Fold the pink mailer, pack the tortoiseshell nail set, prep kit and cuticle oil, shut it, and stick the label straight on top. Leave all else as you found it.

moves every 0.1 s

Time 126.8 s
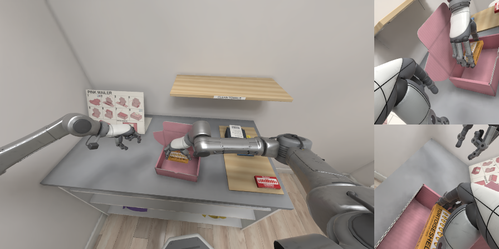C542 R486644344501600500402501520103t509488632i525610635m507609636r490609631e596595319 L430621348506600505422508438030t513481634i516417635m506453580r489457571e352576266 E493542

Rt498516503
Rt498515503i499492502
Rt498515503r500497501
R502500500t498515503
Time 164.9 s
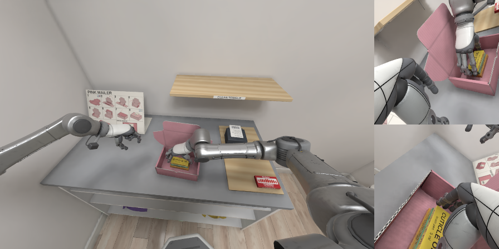C542 R487656345500600500402500520103t508486631i525614634m507616634r488617629e596597318 L430621348506600505422508438030t513481634i516417635m506453580r489457571e351576266 E493542

R503462498e505476511
R513458496500501500500
R525465492499502501500
R539475489499504501500
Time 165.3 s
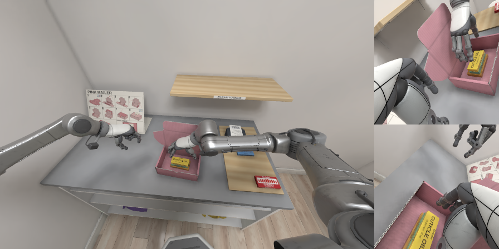C542 R493641343499600500402499522103t508486631i525614634m507616634r488617629e603587320 L430621348506600505422508438030t513481634i516417635m506453580r489457571e352576266 E493542

R547483487498504502500
R551487486498504502500
R551487487498505501500
R551488487498505501500
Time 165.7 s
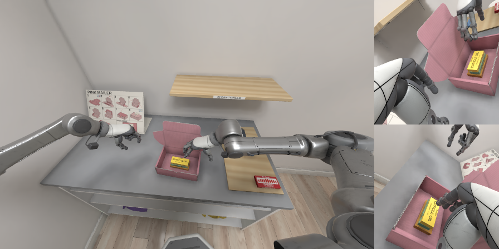C542 R513635338497600498404497528103t508486631i525614634m507616634r488617629e621579308 L430621348506600505422508438030t513481634i516417635m506453580r489457571e351576266 E493542

R550487488498505501500
R550487489498506501500
R550485491498506501500
R550484494499507500500
